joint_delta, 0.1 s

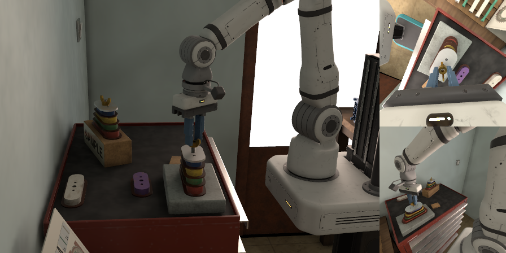R joints -17 5 118 0 57 -103, 449 116 1113, 1 0 -100, 87 50 1, 21. Torso joints 540. Base. Camera 691 1250 1568, -19 -92 -34, -98 19 3

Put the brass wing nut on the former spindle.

R500502503500494500491 B500500500
